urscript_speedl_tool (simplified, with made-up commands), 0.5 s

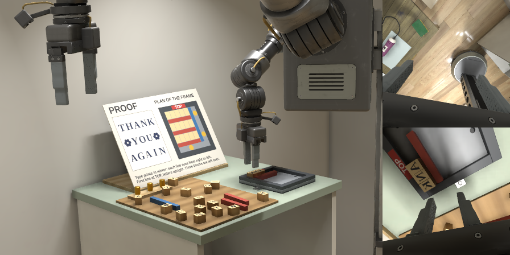R 170 538 1977, -1 100 0, 43 1 -90, 38. L -209 164 1119, 0 100 0, 26 0 97, 110. Camera 621, -1 21 98, 100 4 0

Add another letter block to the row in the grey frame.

right: speedl(in_tool([-0.198, 0.167, 0.001, -0.01, 0.00, 1.01]), a=5)
right: rq_move(167)
left: speedl(in_tool([0.000, 0.000, 0.000, 0.00, 0.00, 0.00]), a=5)
left: rq_move(0)
